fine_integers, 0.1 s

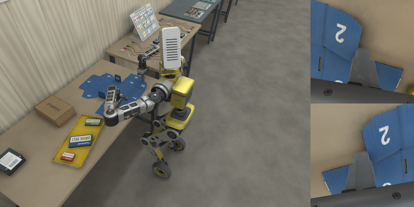R 358 -163 48, -9 9 -99, -5 99 10, 0. L 333 235 48, -9 -10 -99, -7 99 -9, 0. Base. Camera -373 1042 1199, 31 -62 -72, -88 -47 3
35776,-16306,4781,790,-30513,-1425,0,33285,23460,4801,943,-30474,1469,0,0,0,0

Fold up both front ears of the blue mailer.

35782,-16964,3976,911,-30271,-1658,40,33263,24193,3998,1074,-30323,1620,6,-10,6,1
